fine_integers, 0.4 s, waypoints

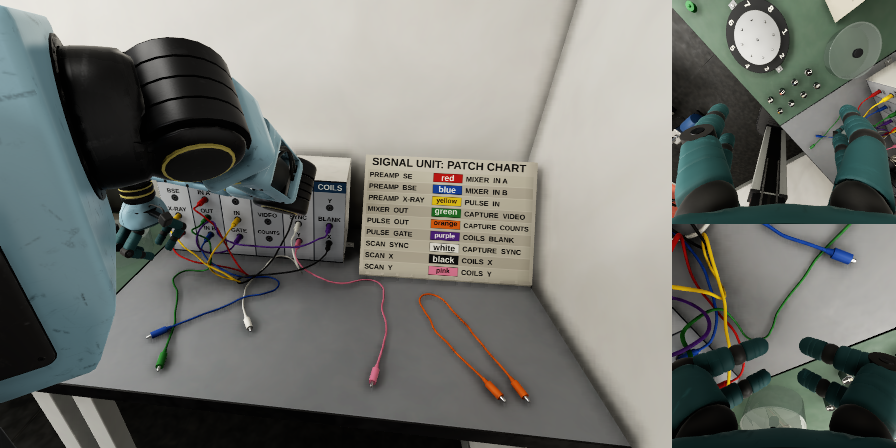R 453 -173 105, 2 -2 -100, -45 89 -3, 26, tips 19 -21 109, 19 21 109, -19 21 110, -19 -21 109. L 547 107 361, 0 0 -100, 29 -96 0, 112, tips 19 66 131, 19 -66 131, -19 -66 131, -19 66 131. Base. Camera -256 -198 520, 76 -44 -48, -49 -87 3
45318,-17253,10493,-7294,30434,-380,2606,1855,-2112,10935,1857,2114,10947,-1857,2110,10951,-1857,-2128,10921,54732,10688,36118,31061,4655,-74,11170,1857,6610,13104,1857,-6608,13104,-1857,-6608,13104,-1857,6614,13101,0,0,0

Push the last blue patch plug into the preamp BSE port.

36386,-16781,6493,-18551,25551,-347,2607,1855,-2108,10941,1857,2105,10956,-1857,2196,10924,-1857,-2201,10888,54771,10681,36100,31093,4515,-48,11170,1857,6610,13104,1857,-6608,13104,-1857,-6608,13104,-1857,6614,13101,20,-12,-3
